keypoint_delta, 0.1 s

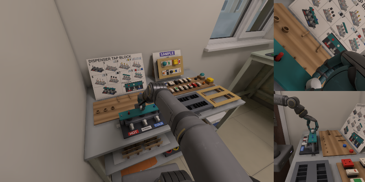R 27 425 399, 0 100 0, -34 0 94, 18, tips 13 22 105, 18 53 105, 3 54 105. Camera 537, 0 62 79, 100 0 0

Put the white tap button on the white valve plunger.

R501500500494501514504500486t500503500i500498500m500499500
